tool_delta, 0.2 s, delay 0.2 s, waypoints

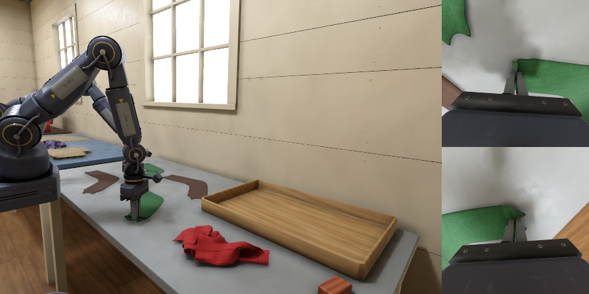R -285 394 846, 0 100 0, -18 0 -98, 3. L -389 394 1145, 1 100 -1, 74 -2 -67, 4. Base. Camera 1208, 0 17 99, 100 -3 0

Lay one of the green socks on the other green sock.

R499487475500501500503 L509494475500500501496 B500500500
